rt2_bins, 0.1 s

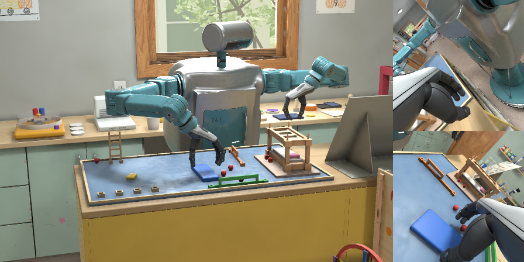R 549 -262 52, 0 0 -100, 15 99 0, 71, tips 15 4 125, 24 90 126, 6 90 125. L 338 223 121, 0 0 -100, 23 97 0, 22, tips 15 -28 124, 23 -65 125, 6 -65 125. Base. Camera 2159 -974 591, -89 38 -24, 39 92 -1

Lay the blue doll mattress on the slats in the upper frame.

0 128 127 127 128 128 128 66 128 128 128 128 128 128 128 128 128 128 128 128 128 128 128 196 128 128 128 128 128 128 128 128 128 128 128 128
